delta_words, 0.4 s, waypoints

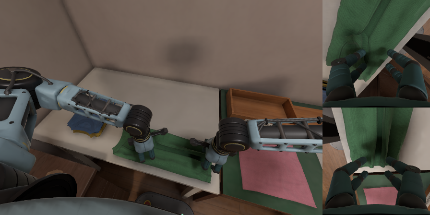R 184 522 162, 1 100 5, 27 -5 96, 40, tips 19 -28 131, 19 28 131, -19 28 131, -19 -28 131. L -65 528 197, -1 100 0, 30 0 -95, 46, tips 19 31 131, 19 -31 131, -19 -31 131, -19 31 131. Base. Head 14 52. Camera 594, 0 78 62, 100 0 0

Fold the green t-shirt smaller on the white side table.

R right 100 up 95 near 23 tipnear 2 tipleft 1 open 1t500500500i500500501m500500500r500500500 L left 4 up 35 away 16 tipaway 0 close 1t500500500i500501500 B500500500
